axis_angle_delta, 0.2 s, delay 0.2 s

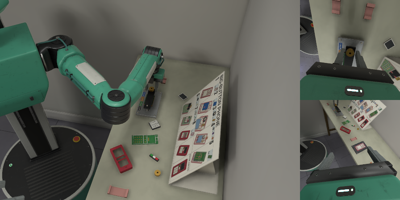R 593 -57 297, -12 79 -61, 83 42 37, 110. L 221 597 63, 0 -1 -100, 66 76 -1, 36. Base. Camera 1100 133 1126, -58 30 -76, 46 89 0

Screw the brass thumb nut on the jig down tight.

right position: 0.0 0.0 0.0; rotation: 0.55 -0.84 -0.05 0.1
left position: 0.0 0.0 0.0; rotation: 0.00 0.01 1.00 47.9
base: 0.0 0.0 0.0
